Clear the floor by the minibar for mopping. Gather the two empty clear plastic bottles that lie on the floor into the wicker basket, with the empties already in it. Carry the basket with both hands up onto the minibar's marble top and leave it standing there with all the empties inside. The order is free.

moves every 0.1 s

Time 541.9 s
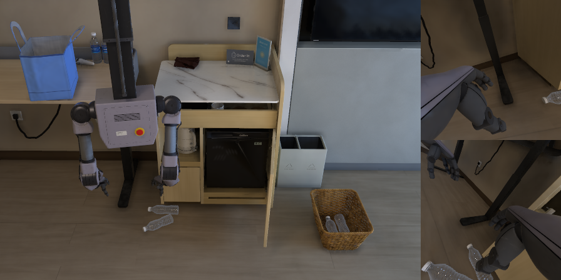C533 R413952798480597515448477582080t515500624i525594625m505594625r485595622l463592608e442852716 L332954801530594519518514403080t515500624i525406625m505406625r485406622l463408608e339857711

R500521500e500521500 L500522500e500521500
R501520500e500521499 L500520500e500521499
R500522500e500522500 L500521500e500522500
R500521500e500521500 L500521500e500521500
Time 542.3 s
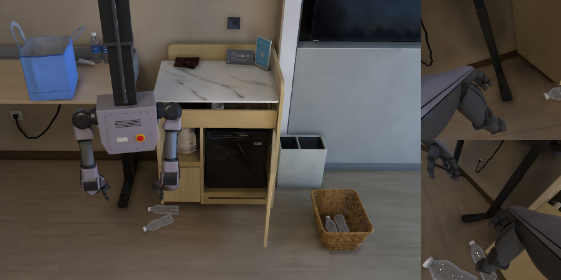C533 R413961798480597515448477582080t515500624i525594625m505594625r485595622l463592608e442861716 L332963801530594519518514403080t515500624i525406625m505406625r485406622l463408608e339866711

R500521500e500521500 L500521500e500521500
R500519500e500520499 L500519500e500520499
R500522500e500521500 L500522500e500521500
R500521500e500522500 L500521500e500522500
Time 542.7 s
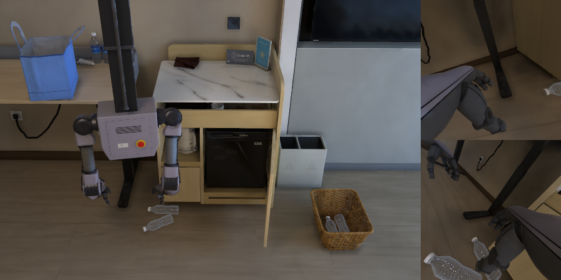C533 R413970798480597515448477582080t515500624i525594625m505594625r485595622l463592608e442870716 L332972801530594519518514403080t515500624i525406625m505406625r485406622l463408608e339875711

R500521500e500522500 L500521500e500522500
R500522500e500522500 L500522500e500522500
R500523500e500522500 L500523500e500522501
R500522500e500522500 L500522500e500522500
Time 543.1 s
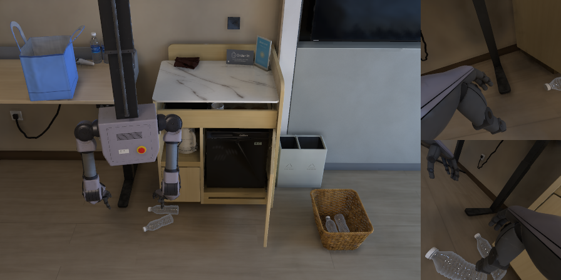C533 R413979798480597515448477582080t515500624i525594625m505594625r485595622l463592608e442879716 L332981801530594519518514403080t515500624i525406625m505406625r485406622l463408608e339884711

R500521500e500521499 L500521500e500521499
R500521500e500521500 L500521500e500521500
R500521500e500521500 L500522500e500521500
R500521500e500521499 L500521500e500521500
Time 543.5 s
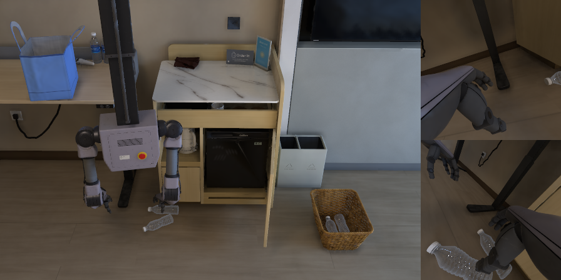C533 R413988798480597515448476582080t515500624i525594625m505594625r485595622l463592608e442888716 L332990801530594519518514403080t515500624i525406625m505406625r485406622l463408608e339893711

R500521500e500521500 L500521500e500521500
R500522500e500521500 L500521500e500521500
R500520500e500521499 L500520500e500521499
R500517500e499520497 L500517500e501521497
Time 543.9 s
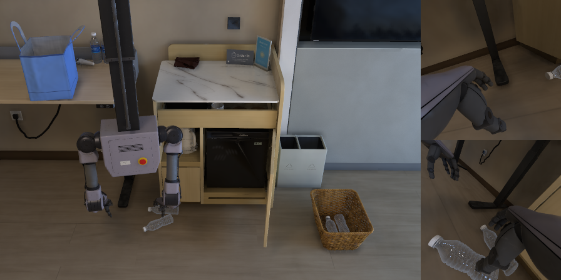C533 R413996798480597515448476582080t515500624i525594625m505594625r485595622l463592608e442897716 L332998801530594519518514403080t515500624i525406625m505406625r485406622l463408608e339902711

R500514500e498518496 L500514500e502519496
R500510500e499512497 L500510500e501513497
R500505500 L500505500
L500502500
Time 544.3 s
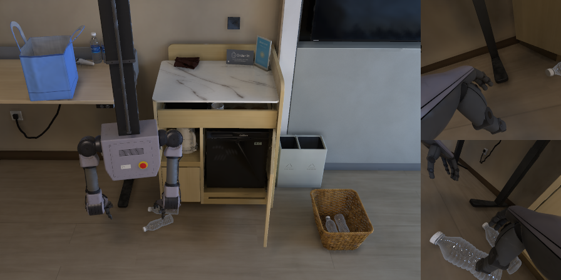C533 R413999798480597515448477582080t515500624i525594625m505594625r485595622l463592608e442902715 L332999801530594519518514403080t515500624i525406625m505406625r485406622l463408608e339908710

hold
hold
hold
hold
R499507500499500499500
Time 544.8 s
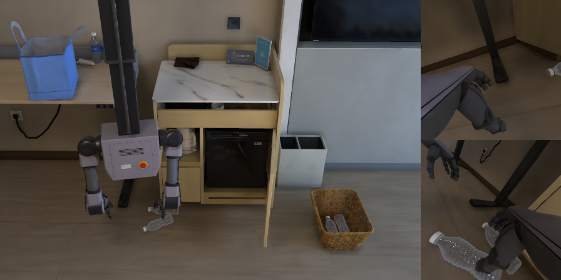C533 R413999798480597515448477582080t515500624i525594625m505594625r485595622l463592608e442902715 L332999801530594519518514403080t515500624i525406625m505406625r485406622l463408608e339907710

R498515500499501498500
R497525500498501496500
R495532500498501495500
R494534500498501495500
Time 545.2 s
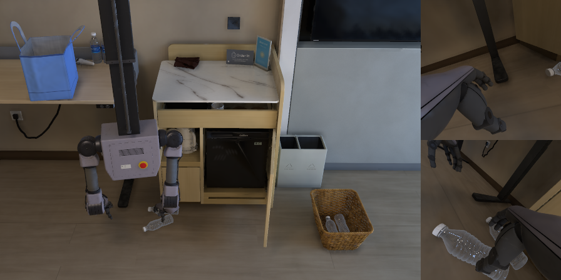C533 R412999798485598513448481583080t515500624i525594625m505594625r485595622l463592608e440905721 L332999801530594519518514403080t515500624i525406625m505406625r485406622l463408608e339907710

R495532500498501496500t500503500i500496500m500498500r500498500l501498501
R497528500498500497500t500506500i499493500m500495500r500495500l501495501
R499524500498500498500t500509500i499490500m500492500r501492500l502492501
R500519501t500510500i499490500m500490500r501490500l502491500
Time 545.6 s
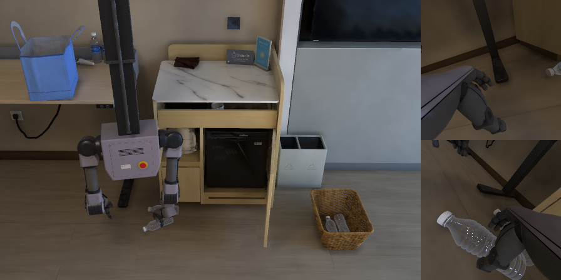C533 R410999798489599510448485584068t515505624i524587625m505589625r485590622l464586609e439908733 L332999801530594519518514403080t515500624i525406625m505406625r485406622l463408608e339907710

R501514501499501499500t500511500i499490500m500489500r501490500l502490500
R502508501t500511500i499490500m500489500r501489500l502490500
R500504500499500500500t500501500i499489500m500489500r501489500l500499500
R500502498i500500501m500499500r501494500l500499500
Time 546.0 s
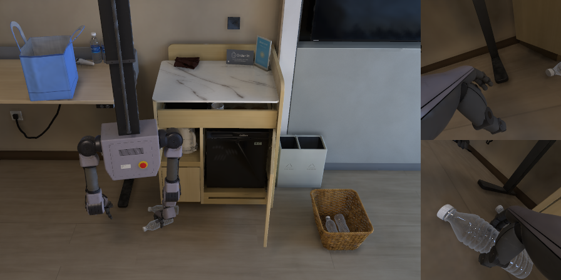C533 R410999799490599510448487584049t515512624i523576625m505576625r487577622l465578609e440909738 L332999801530594519518514403080t515500624i525406625m505406625r485406622l463408608e339907710

Rt500508500i500499500r500499500l500499500
Rt501517498i500497499m500501499r500500499
Rt501518498i499492498m500498499r500497499l500498500
Rt500515498
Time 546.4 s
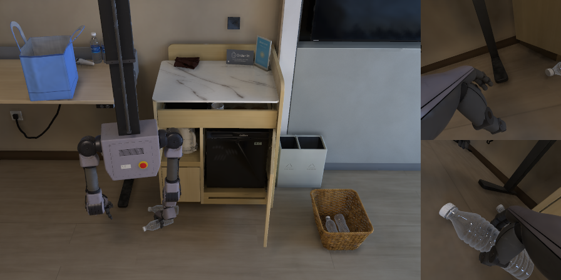C533 R411999798490599509448487584047t516515624i523578625m505577625r487577621l465578609e440909738 L332999801530594519518514403080t515500624i525406625m505406625r485406622l463408608e339907710

Rt500516497i499487498m500494499l500497500
hold
Rm500496499l500497500
Rt500517498i499490499m500497500r500497500l500497500
hold
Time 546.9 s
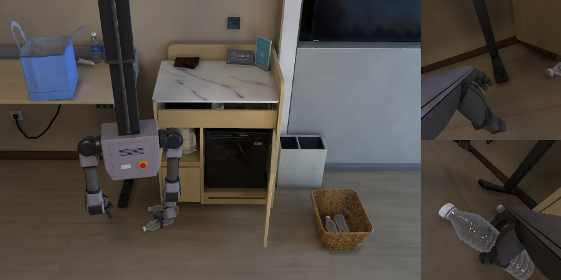C533 R411999798490599509448487585046t515515624i523576625m505575625r487576621l466577609e440909738 L332999801530594519518514403080t515500624i525406625m505406625r485406622l463408608e339907710

R500499500
R499496500
R498492500501500501500
R498485499501499502500 L499500501
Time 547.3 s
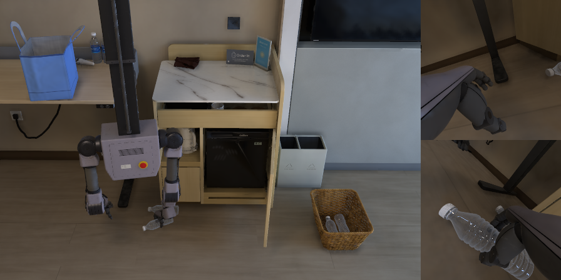C533 R410999799489599510448486584046t515515624i523576626m505575625r487576622l466577609e440909736 L332999801530594519518514403080t515500624i525406625m505406625r485406622l463408608e339907710

R500478498501498502500 L499500502
R502472499502496501500 L497500505498500501500
R503468500504493501500 L494500510496500502500
R502465501505490502500 L492499516495500503500
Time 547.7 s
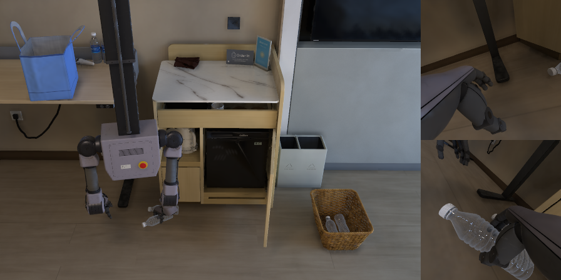C533 R410999798487598512443483580046t515515624i523576626m505575625r487576622l466577609e439906724 L330999803528594516518512402080t515500624i525406625m505406625r485406622l463408608e339908713

R502467501506489503500 L492498518494499504500
R501474501505490503500 L493498516495499503500
R500482499503492502500 L495499511497499502500
R499491499 L496500504
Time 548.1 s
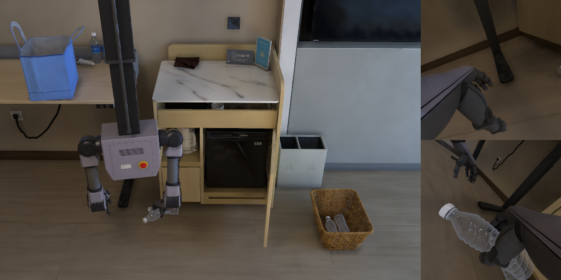C533 R411999798482597516433476571046t515515624i523576626m505575625r487576622l466577609e443904718 L327999810525596510519506402080t515500624i525406625m505406625r485406622l463408608e340909719

L498500500499500501500
hold
hold
hold
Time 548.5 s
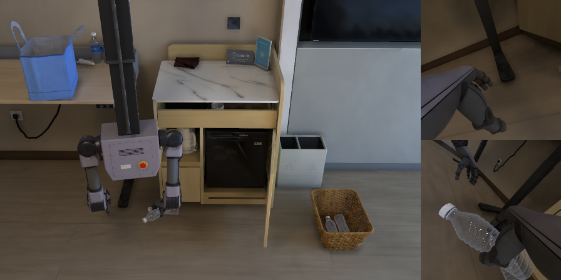C533 R410999798481597516433476570046t515515624i523576626m505575625r487576622l466577609e443903717 L326999809524597509519505402080t515500624i525406625m505406625r485406622l463408608e340909719

hold
R501500501
hold
L500500500
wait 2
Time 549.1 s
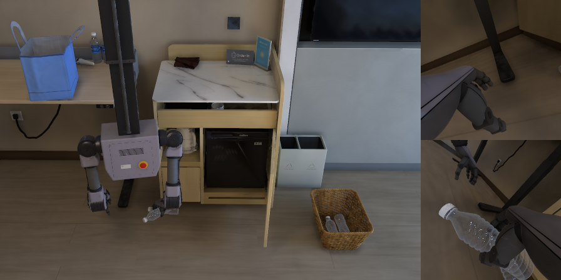C533 R411999798481597516433476570046t515515624i523576626m505575625r487576622l466577609e443904718 L327999810524597510519505402080t515500624i525406625m505406625r485406622l463408608e340909719

B500497498
B502488494
B504474488
B506461483
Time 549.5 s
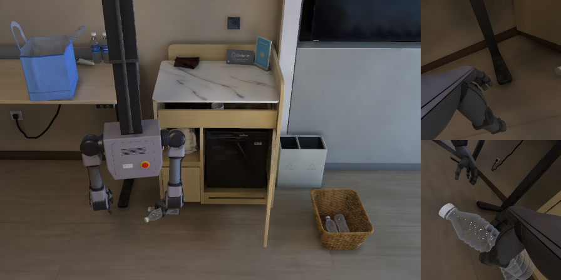C533 R416999799481597516435475572046t515515624i523576626m505575625r487576622l466577609e448904718 L332999812524597509517505401080t515500624i525406625m505406625r485406622l463408608e345909721

B508450478
B509441474
Rt499517497m500497499r500496499l500497500 B509436471
B509436471
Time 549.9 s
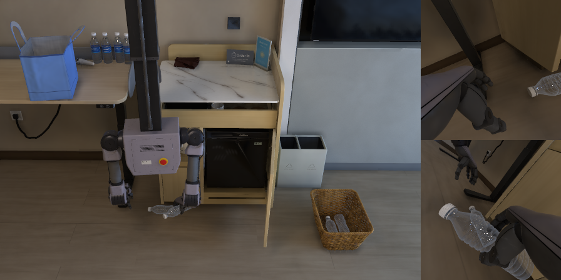C533 R448999806483597518440475576045t515515624i523576626m505575625r487575621l466577609e469904721 L366999825525597507509505401080t515500624i525406625m505406625r485406622l463408608e367909732

B508440473
B508445475
Rr500497500l499497500 B507455480
Rl499497500 B505467485
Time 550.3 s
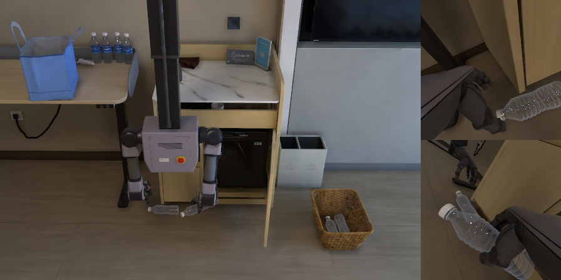C533 R476999808484597519445476580045t515515624i523575626m505574625r487575622l466576609e491904723 L395999833525597505502505400080t515500624i525406625m505406625r485406622l463408608e389909741

Rl499497500 B503480491
Rl499497500
Rl499497500
Rl499497500
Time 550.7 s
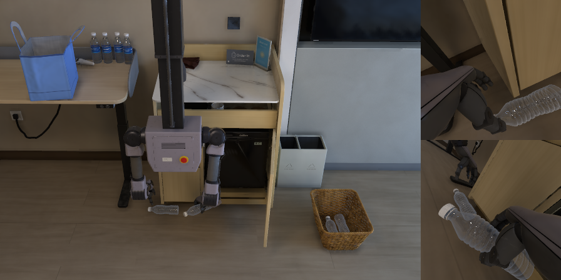C533 R477999808484597519446475581045t515515624i523575626m505574625r487575622l466576609e496904723 L397999834525597505501505400080t515500624i525406625m505406625r485406622l463408608e394909742

Rl499497500
Rl499497501
Rl499497501
Rl499497500
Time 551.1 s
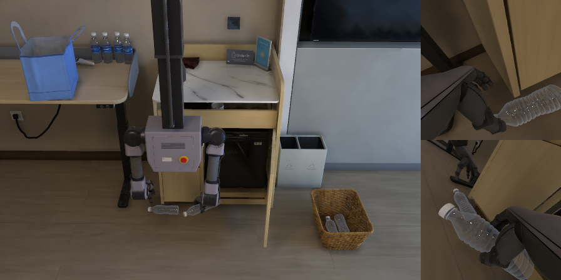C533 R478999808484597519446476581045t515515624i523575626m505574625r487575622l466577610e495904723 L398999834525597505501505400080t515500624i525406625m505406625r485406622l463408608e394909742

Rl498499500
Rl498499500
Rl499498500
Rt501517498l498498500
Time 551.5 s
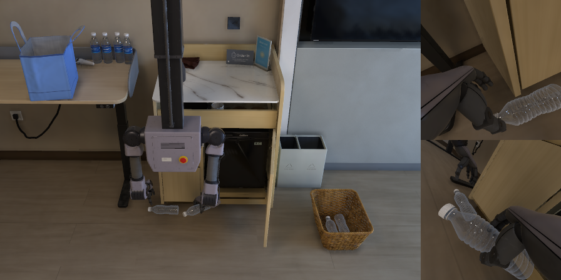C533 R477999808484597519446476581045t515515624i523575626m505575625r487576622l466577609e495904723 L397999834525597505501505400080t515500624i525406625m505406625r485406622l463408608e394909742

R502495500500499500500l498498500 L504505500
R500487499501498500500l498498500 L505511499500501500500
R498476499502496501500l498498500 L507520499501503500500
R496465498503495502500l498498500 L509529498502503500500
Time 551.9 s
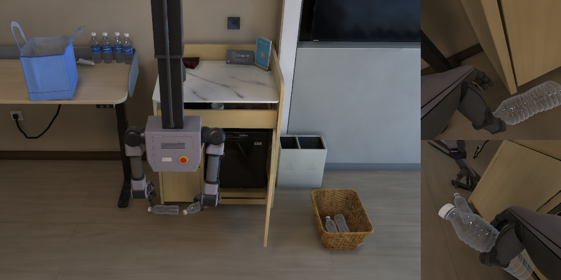C533 R477994807483596520443474578045t515515624i523575626m505575625r487576622l466577609e495902720 L399999834525597505499506400080t515500624i525406625m505406625r485406622l463408608e394910745

R497456498504494502500l498498500 L510533498501503501500
R498451497504493502500l498497500 L510532498500502502500t500499500i500503500m500501500r500501500l500501501
R498452497503493501500l498497500 L510526500499501502500t500495500i499506500m500504500r500504500l501504501
R497454497502493501500l498497500 L509523500498501502500t500492500i499509500m500508500r501507500l502508501
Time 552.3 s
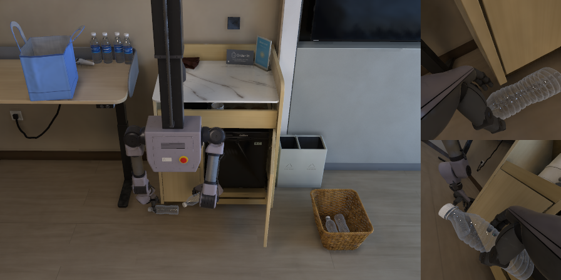C533 R476973806480595523437469571046t515514624i523575626m505575625r487575622l466577609e493897711 L403999833523597505496506400073t515498624i524410625m505408625r485408622l463411609e395910756

R497463498502495501500l498497500 L507519501498501502500t500490500i499510500m500510500r501510500l502509501
R498474498502496501500l498497500 L505514500498500503500t500489500i499510500m500511500r501511500l502510500
R499485499l498497500 L503509500t500488500i499510500m500511500r501511500l502510500
Rl498497500 L503505499t500501500i500500501m500511500r501511500l502510500
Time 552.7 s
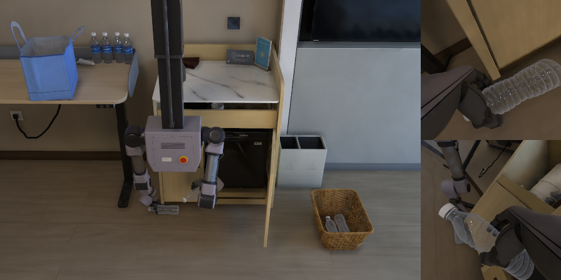C533 R475964806478594524434467567046t515514624i523575626m505574625r487575622l466576609e491894707 L405999833521598503496504400054t515490624i524420625m505422625r486422622l466425609e396910765

Rl498498500 Lt501500500i500501500m500507500l500502500
Rl498498500 Lt501492500i500503500m500499500r500502500
Rl498498500 Lt501483498i499507499m500498499
Rl498497500 Lt500480498i499508499m500499499
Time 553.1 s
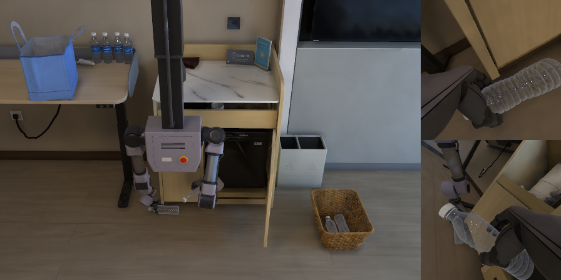C533 R475964806477594524434467567046t515514624i523575626m505575625r487575622l466576609e491894707 L405999833520598503496504400052t515487624i524419625m505422625r487426622l466425609e396910766

Rl498497500 Lt501483498i499510499m500503499
Rl498497500 Lt501484498i499514499m500507499r500503500l501502500
Rl498497500 Lt502484498m500508499
Rl498497500 Li499514498m500507499
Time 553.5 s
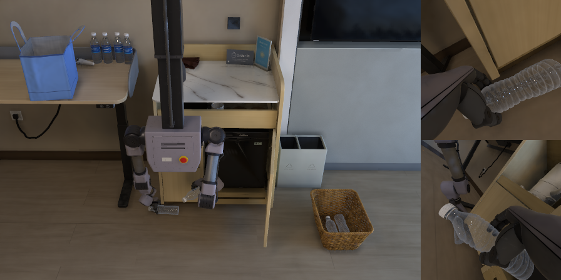C533 R475964806477594524434467567046t515514624i523575626m505574625r487575622l466576609e491895707 L405999833521598503496504400049t514486624i523420626m505423625r487428622l467427609e396910766

Rl498497500 Li499513498m500505499l500501500
Rl498497500
Rr500496499l498497500
Rl498497500
Rt500518497l498497500
R500499499r500497500l498497500
Rl497497500 Lt503483498
Rl497497500
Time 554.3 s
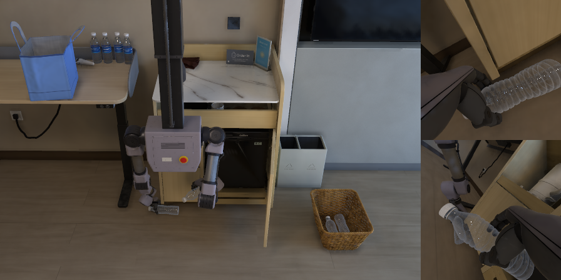C533 R475963805477594524434467567045t515515624i523575626m505574625r487575622l466576609e491894707 L405999833521598503496504400049t514486624i523420625m505423625r487428622l467427609e396910766

Rl497497500
Rl497497501
Rt499518497i500490498l497497501 L500500498
Ri500490498r500496499l497498500 L500500492
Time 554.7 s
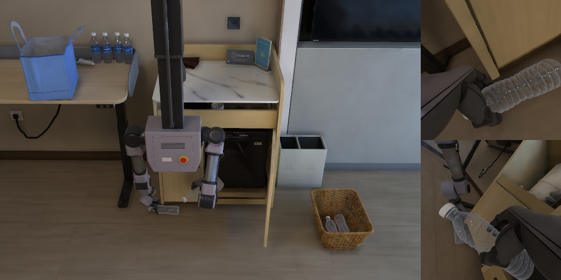C533 R475963806477594524434467567045t515515624i523575626m505574625r487575622l466576609e491894707 L405999833520598503496504400049t515486624i523420625m505424625r487428622l467427609e396910765

R500500500l497499500 L500500483500501500500
Ri500491498l497498500 L501498472
R499500499500498500500l497497500 L502494467500503500500
R499500498499496500500l497498500 L505488469501507499500
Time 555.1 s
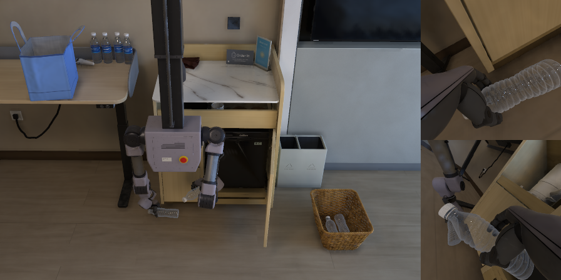C533 R475963806477594524433467566045t515515624i523575625m505574625r487575622l466577609e492895707 L406999823520598502493503400049t515486624i523420625m505424625r487428622l467427609e397910754

R498500498499495499500i500491499l497498500 L508483477502511499500
R497500500499493499500i500491499l497497500 L511478487503515499500
R496500500499491499500t501517498l497497500 L513475493504518499500
R496500500499490499500l497497500 L514473495504519498500
